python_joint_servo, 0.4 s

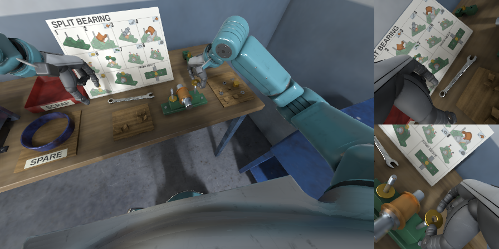R joints 65 31 -45 110 43 -92 35, 550 -130 110, 0 0 -100, 95 31 0, 16, tips 17 24 107, 17 67 108, 6 44 63. L joints 99 60 -75 124 69 -79 53, 496 216 180, 0 0 -100, -98 21 0, 40, tips 16 -9 124, 15 -84 126, 6 -43 74. Torso joints 259. Base. Camera 155 -14 449, 52 -11 -85, -20 -98 0
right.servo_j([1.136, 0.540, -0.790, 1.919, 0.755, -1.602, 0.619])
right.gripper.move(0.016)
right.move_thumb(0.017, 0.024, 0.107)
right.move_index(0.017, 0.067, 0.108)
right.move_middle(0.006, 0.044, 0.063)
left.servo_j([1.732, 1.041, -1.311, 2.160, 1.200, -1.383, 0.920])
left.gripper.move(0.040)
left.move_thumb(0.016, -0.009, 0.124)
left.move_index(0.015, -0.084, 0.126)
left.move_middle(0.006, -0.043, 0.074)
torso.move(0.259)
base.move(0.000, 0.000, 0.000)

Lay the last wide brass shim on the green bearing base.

right.servo_j([1.125, 0.542, -0.794, 1.921, 0.746, -1.593, 0.621])
right.gripper.move(0.002)
right.move_thumb(0.017, 0.027, 0.106)
right.move_index(0.019, 0.062, 0.106)
right.move_middle(0.006, 0.045, 0.063)
